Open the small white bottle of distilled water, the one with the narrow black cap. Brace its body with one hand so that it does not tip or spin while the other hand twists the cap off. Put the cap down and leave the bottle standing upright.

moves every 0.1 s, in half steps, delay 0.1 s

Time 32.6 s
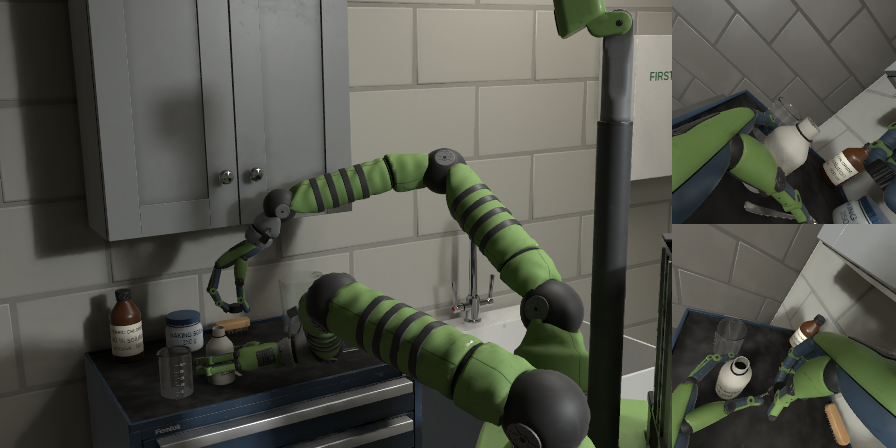C511 R441629667500600499401500515030t515518647i523563644m506563643e560553671 L431653651422524558559500580095t515513644i523403643m506403644e498594559

R521550559502544501500 L528488464
R519562553502540501500t501512501 L537486459
R517576546500536500500 L546482452
R512594533500526500500 L555478445t500501498
R508602518t501513500m500494497 L560470440e489454463
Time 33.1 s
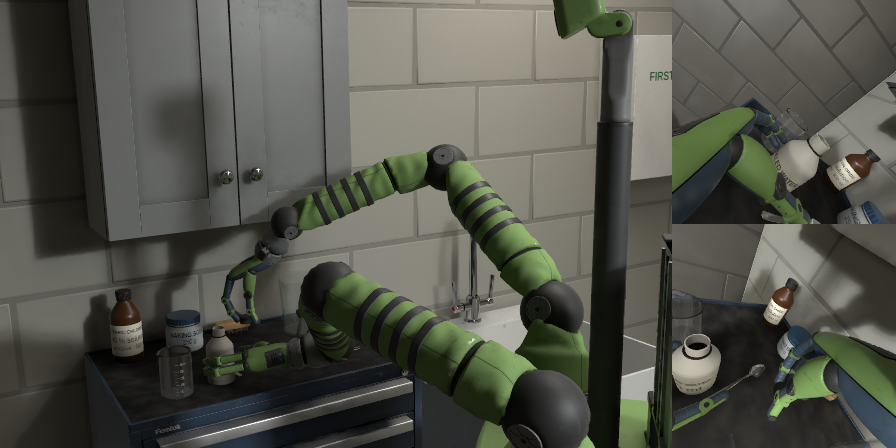C511 R444642678500600499409500541029t515519647i523563644m506563643e558553669 L438650643422524558560500580095t515513644i523403643m506403644e496586554

R505596504t501516500i498489496m500493497e468534510 L555460430t500501499
R503578499t501518500i498488496 L550452421
R503556497 L540444410
R503536497 L534440408
R502518496 L524444417
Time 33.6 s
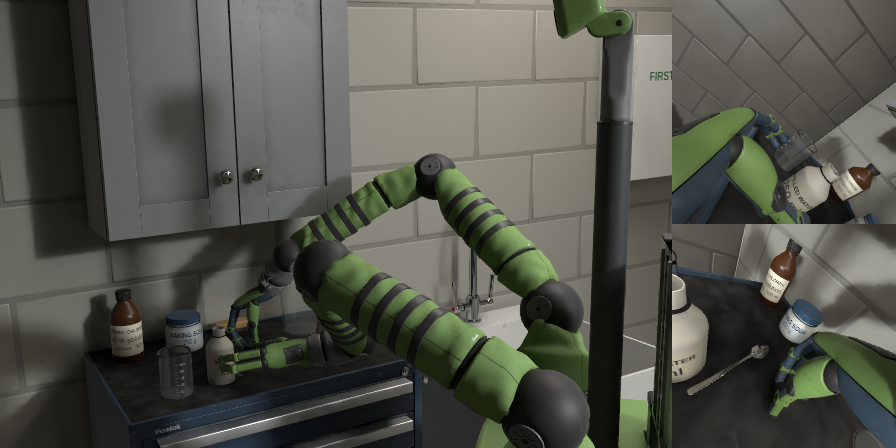C511 R445660680500600500410500544029t515519647i523563644m506563643e553558671 L449640626422524558560500580097t515515643i523403643m506403644e494573542

L518454436
L510472461
Rt501520500i498487496m500492497 L506486481
Rt501523499i498485494m500491496
Rt501526499i498484494m500490496
